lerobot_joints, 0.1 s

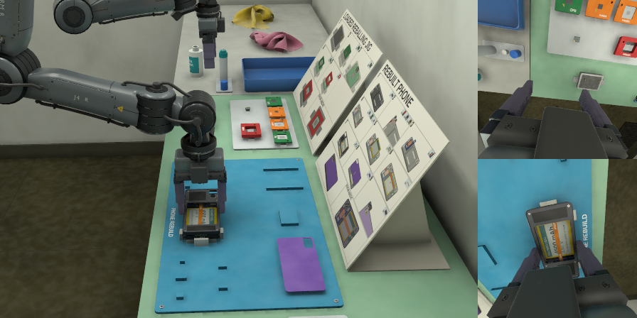R joints -19 -2 9 103 -10 -84 91, 313 -284 38, 0 0 -100, -100 0 0, 73. L joints -15 -3 14 117 11 -101 -28, 330 335 146, 2 -2 -100, -4 -100 2, 94. Torso joints 609. Base. Camera 358 -1350 706, 3 88 -47, 100 -3 -1
{"right_j1.pos": -18.8, "right_j2.pos": -1.6, "right_j3.pos": 8.8, "right_j4.pos": 102.7, "right_j5.pos": -10.2, "right_j6.pos": -83.7, "right_j7.pos": 91.0, "right_grip.pos": 77, "left_j1.pos": -15.0, "left_j2.pos": -3.2, "left_j3.pos": 14.2, "left_j4.pos": 117.1, "left_j5.pos": 11.1, "left_j6.pos": -100.9, "left_j7.pos": -27.8, "left_grip.pos": 100, "t1.pos": 609.0, "forward.pos": 0.0, "left.pos": 0.0, "turn_left.pos": 0.0}

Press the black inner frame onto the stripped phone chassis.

{"right_j1.pos": -18.8, "right_j2.pos": -1.6, "right_j3.pos": 8.8, "right_j4.pos": 102.6, "right_j5.pos": -10.2, "right_j6.pos": -83.5, "right_j7.pos": 91.0, "right_grip.pos": 71, "left_j1.pos": -15.0, "left_j2.pos": -3.2, "left_j3.pos": 14.2, "left_j4.pos": 117.1, "left_j5.pos": 11.1, "left_j6.pos": -100.9, "left_j7.pos": -27.8, "left_grip.pos": 100, "t1.pos": 609.0, "forward.pos": -0.1, "left.pos": 0.1, "turn_left.pos": 0.0}
